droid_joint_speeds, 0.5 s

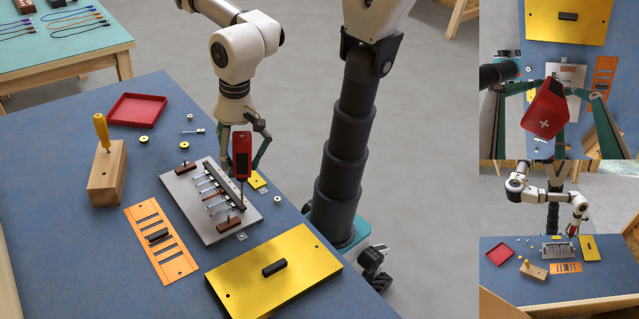R joints 80 21 -97 111 77 -85 123, 479 40 172, 1 -1 -100, 85 -52 2, 24, tips 0 -42 198, 2 6 199, -4 5 198. Torso joints 535. Base. Camera 884 592 808, -45 -59 -67, -79 61 0

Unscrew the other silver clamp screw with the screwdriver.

[0.02, 0.01, 0.02, 0.02, 0.03, -0.02, 0.00, 0.68, 0.000, 0.000, 0.000, 0.000, 0.000, 0.000, 0.000, 0.000, 0.000, 0.000, 0.000, 0.000, 0.000]
